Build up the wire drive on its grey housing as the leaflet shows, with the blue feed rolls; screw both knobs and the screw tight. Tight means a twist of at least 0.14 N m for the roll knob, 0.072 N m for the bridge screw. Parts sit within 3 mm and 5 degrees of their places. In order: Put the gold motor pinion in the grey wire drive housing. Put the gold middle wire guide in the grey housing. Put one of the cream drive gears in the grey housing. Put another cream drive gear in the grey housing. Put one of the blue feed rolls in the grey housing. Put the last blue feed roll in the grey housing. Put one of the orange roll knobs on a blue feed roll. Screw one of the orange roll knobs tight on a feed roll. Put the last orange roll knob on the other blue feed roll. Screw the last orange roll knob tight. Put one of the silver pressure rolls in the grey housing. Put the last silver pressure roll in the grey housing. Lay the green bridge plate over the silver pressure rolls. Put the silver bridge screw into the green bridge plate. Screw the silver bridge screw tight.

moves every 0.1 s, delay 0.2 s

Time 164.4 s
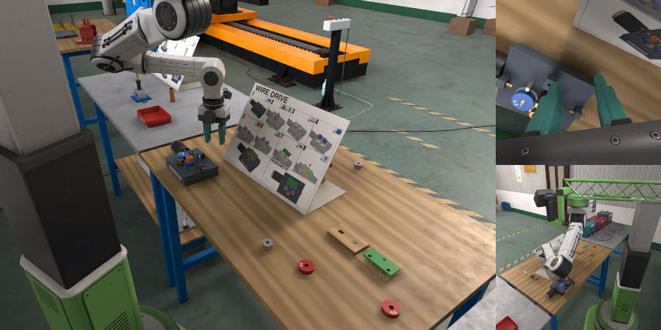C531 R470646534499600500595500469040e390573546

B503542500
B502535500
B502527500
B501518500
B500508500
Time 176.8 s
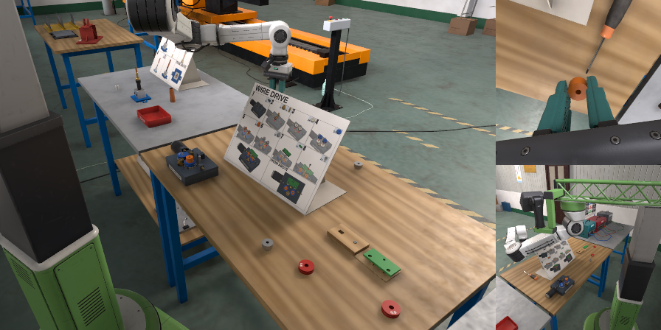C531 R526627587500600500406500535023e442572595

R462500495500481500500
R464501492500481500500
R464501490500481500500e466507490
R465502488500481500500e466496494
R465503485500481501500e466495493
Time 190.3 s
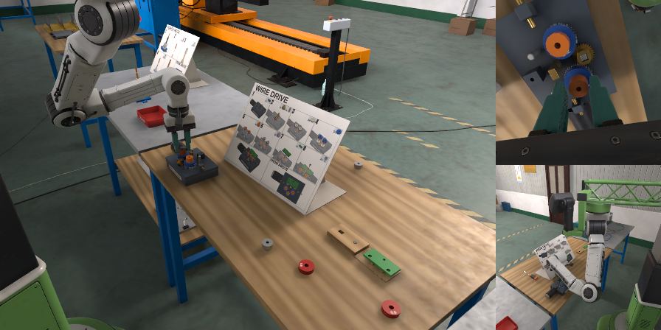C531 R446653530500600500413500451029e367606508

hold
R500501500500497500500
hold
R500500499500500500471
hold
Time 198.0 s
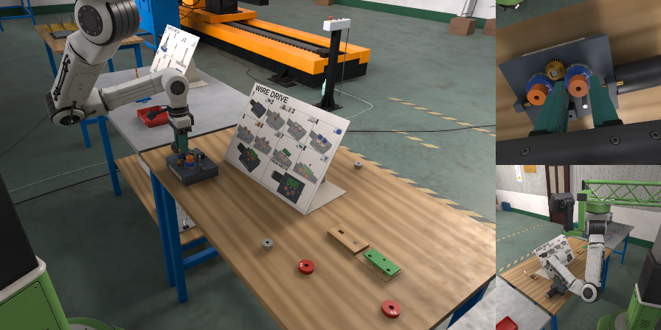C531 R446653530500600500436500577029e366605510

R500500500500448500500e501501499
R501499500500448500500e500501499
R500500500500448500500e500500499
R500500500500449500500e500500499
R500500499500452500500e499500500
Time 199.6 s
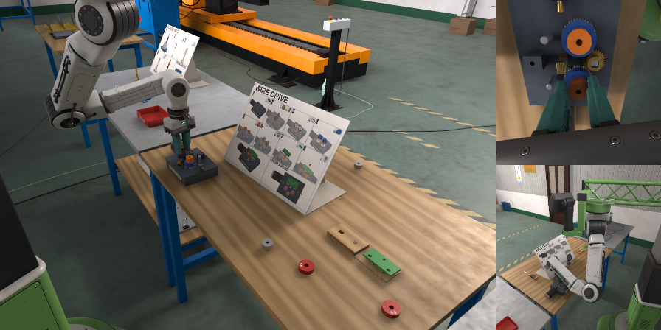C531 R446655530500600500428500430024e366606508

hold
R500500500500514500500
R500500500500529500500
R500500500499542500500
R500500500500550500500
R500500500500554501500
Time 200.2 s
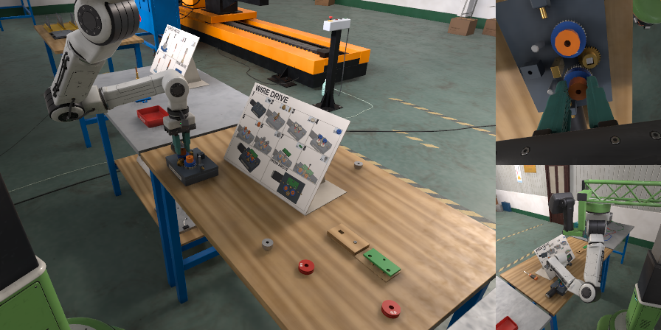C531 R446655530501600500408500461023e364600516

R500500500500555501500
R500500500500555500500
R500500500500555500500
R500500500500555501500
R500500500500555500500
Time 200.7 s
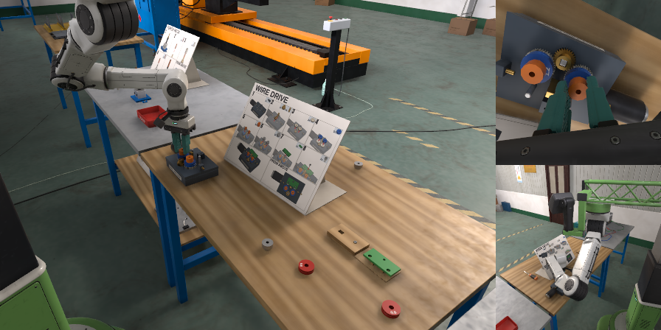C531 R446655530501600500418501558023e364582538

R500500500500555500500
R500500500501555500500
R500500500501555500500
R500500500500555500500
R500500500500555501500
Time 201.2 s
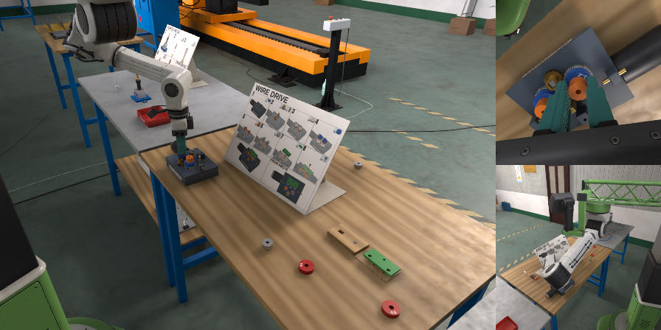C531 R446655530501600500506500600023e374563556

R500500500501555501500
R500500500500554500500e521481513
R500500500500554500500e507494504
R500500500500555500500e501499501
R500500500500555500500e500501499
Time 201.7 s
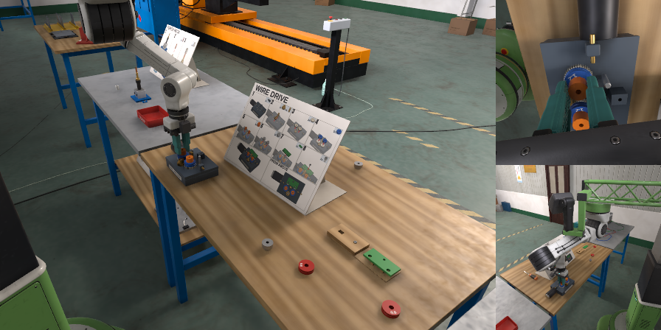C531 R446655530500600500588500547023e386550565

R500500500500555500500e500501499
R500500500500555500500e497503498
R500500500500555500500e496505497
R500500500500555500500e497503498
R500500500500555500500e499501499
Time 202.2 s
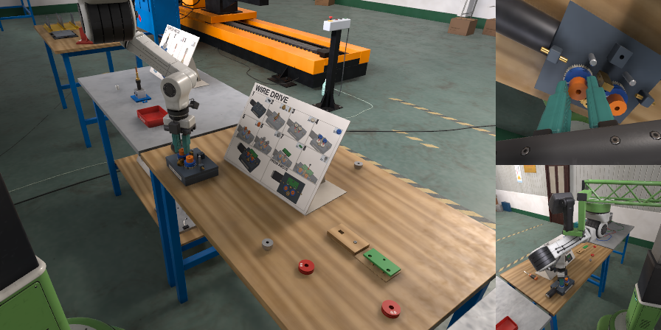C531 R446655530500600500586500450023e386551565

R500500500500555500500e501500500
R500500500500555500500e504497502
R500500500500554500500e502500500
R500500500500545500500e501500500
R500500500500532500500e501499501
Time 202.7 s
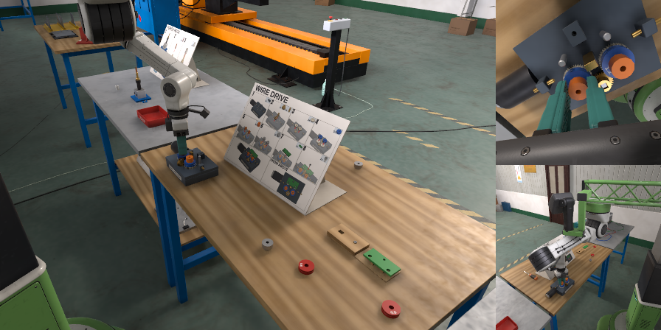C531 R446655530500600500503500400023e386551565

R500500500501517500500
R499500501501506500500
hold
hold
R500500501500500501514
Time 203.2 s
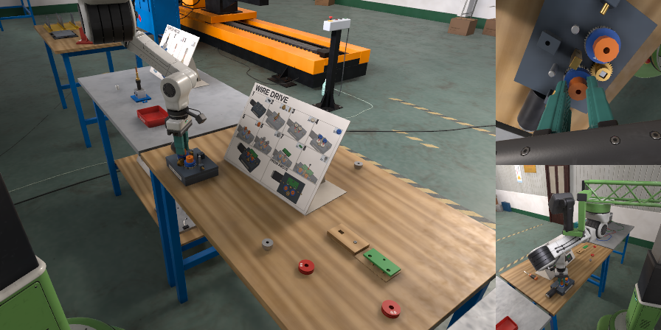C531 R446655530501600500473500404023e387550565

R500500500500500501506
hold
hold
R500499500500499500500e495504497
R500496500500494500500e492502497
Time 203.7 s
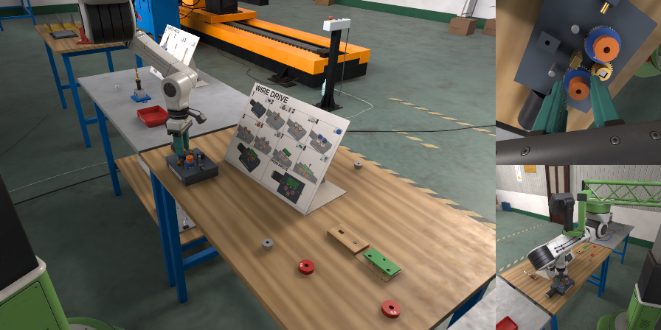C531 R446655530500600500473500404037e387550566

R500493500500487500500e491502496
R500494500500478500500e486510491
R500498500500470500500
R499500500501460500500
R500500500501453500500
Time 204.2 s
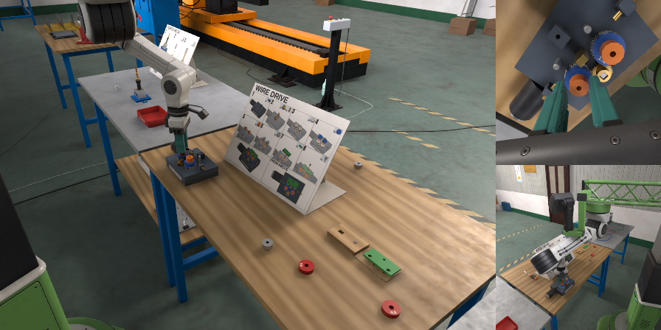C531 R446653530500600499497499400029e383552563

R500500499500449500500e475535473
R500500499500448500500
R500500500501448500500
R500500500501449500500e484534469
R500500499500449500500
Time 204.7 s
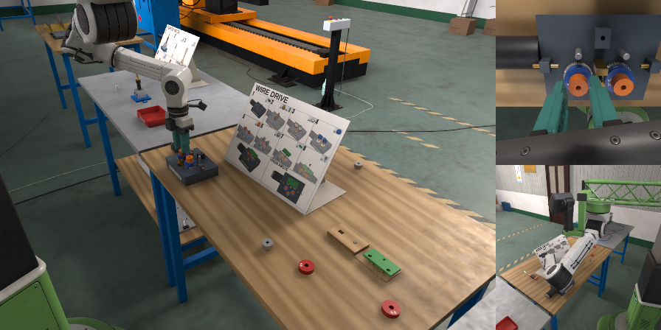C531 R446653530500600500582500442029e369571549

R500500500500448500500
R501500500501448500500e493535464
R501500500501449500500
R500500499500449500500e499534462
R500500500500449500500
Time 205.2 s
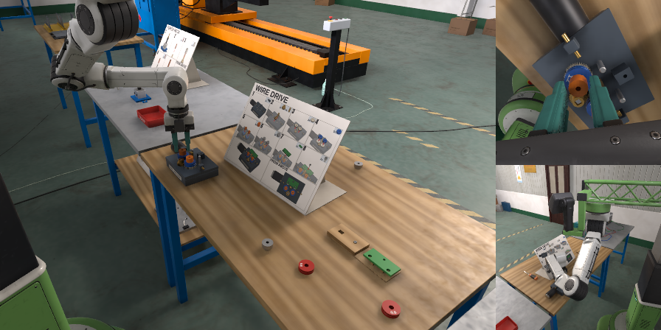C531 R446653530500600500594500534029e363589530

R500500499500448500500e506531462
R500500500501448501500
R500499500501449501500e508520474
R500499500500449500500e504509488
R500500500500448500500e501502497
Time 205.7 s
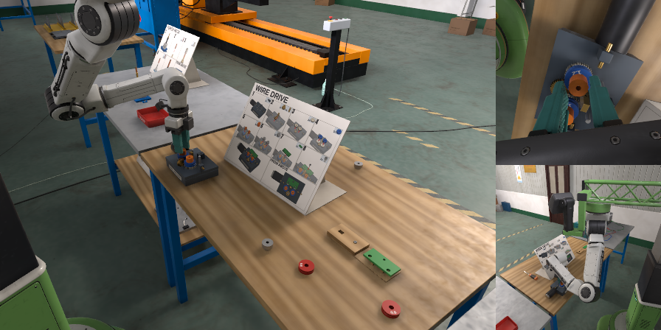C531 R446653530500600500526500596029e366604511

R500500500500448500500e501501500
R500500499500449500500e500501500
R500500500500449500500e500501499
R500500500500448500500e501500499
R500500500500448500500e500500499
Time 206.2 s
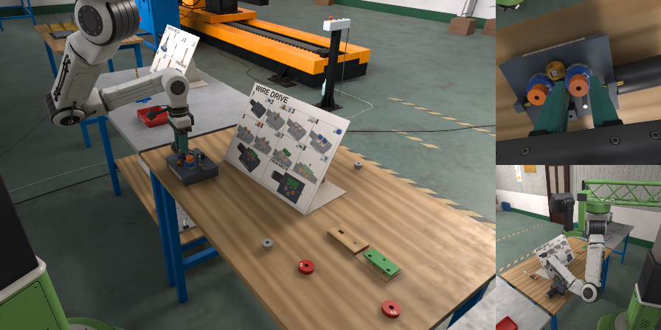C531 R446653530500600500436500577029e366605510

R500500500500448500500e500501499
R500499500500448500500e501501499
R500499500500448500500e500501499
R500500500501449500500e500501499
R500500500501452500500e500500500
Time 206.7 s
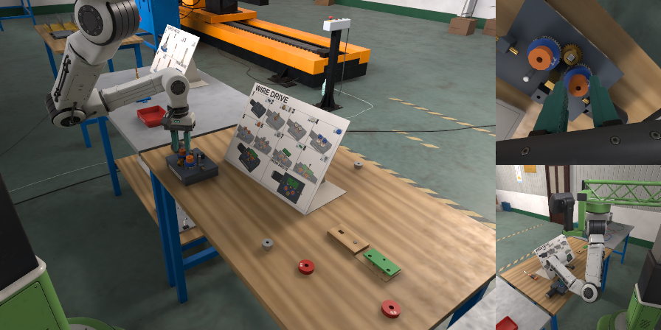C531 R446653530500600500400500492029e366606509

R500500499500458500500e500500500
R500503499500469500500e499498501
R500507500500481500500
R500505500500491500500
R500502500
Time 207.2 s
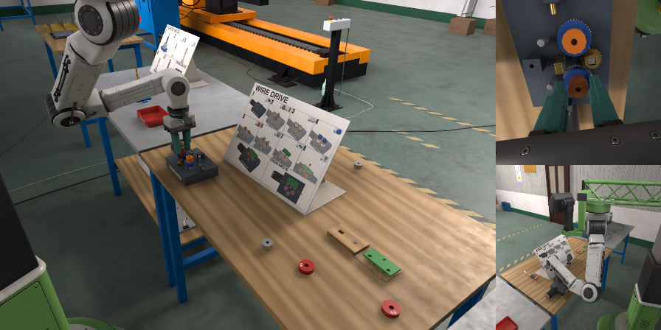C531 R446654530500600500427500432029e366606509

hold
R500500500500500500471
hold
hold
hold
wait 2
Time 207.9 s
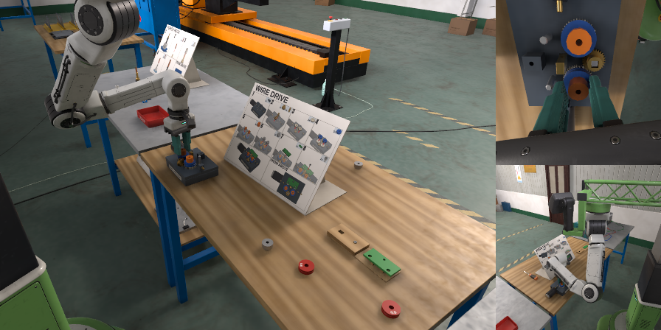C531 R446655530500600500429500430024e367606508

hold
hold
R500500500500514500500
R500500500500529500500
R500500500500542500500
R500500500500550500500
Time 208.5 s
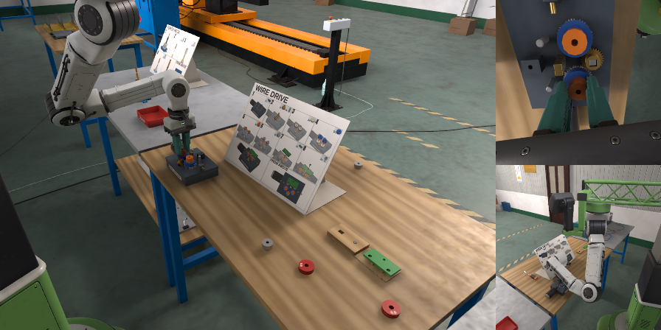C531 R446655530500600500416500446023e365603513

R500500500500554500500
R500500500500555500500
R500500500500555500500
R500500500500555500500
R500500500500555500500
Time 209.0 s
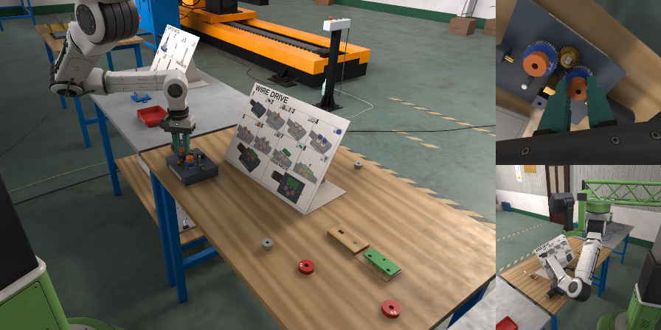C531 R446655530500600500408500540023e364586534

R500500500500555501500
R500500500500554501500
R500500500500554500500
R500500500500555500500
R500500500500555500500
